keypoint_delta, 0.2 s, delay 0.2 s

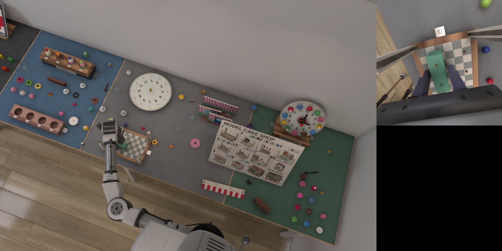R -305 1599 499, -1 100 1, 34 0 94, 41. Base. Camera 1643, 3 94 35, 100 -3 0

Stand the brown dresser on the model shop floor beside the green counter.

R501474500501500500500500500
